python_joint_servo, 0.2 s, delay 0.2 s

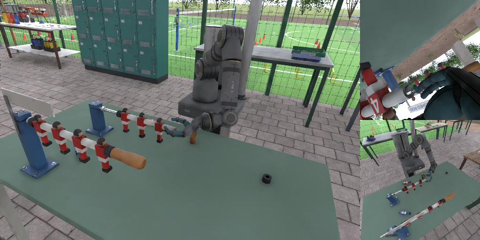R joints -45 40 -11 113 -87 76 50, 472 29 149, 8 -100 5, 97 6 -24, 45, tips 13 10 104, 18 68 105, 3 68 105. Torso joints 539. Base. Camera 1080 378 560, -78 -40 -48, -47 88 3
arm.servo_j([-0.794, 0.706, -0.199, 1.977, -1.519, 1.333, 0.869])
arm.gripper.move(0.045)
arm.move_thumb(0.013, 0.010, 0.104)
arm.move_index(0.018, 0.068, 0.105)
arm.move_middle(0.003, 0.068, 0.105)
torso.move(0.539)
base.move(0.000, 0.000, 0.000)

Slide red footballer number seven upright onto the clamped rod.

arm.servo_j([-0.591, 0.378, -0.184, 1.925, -1.274, 1.031, 0.640])
arm.move_middle(0.004, 0.068, 0.105)
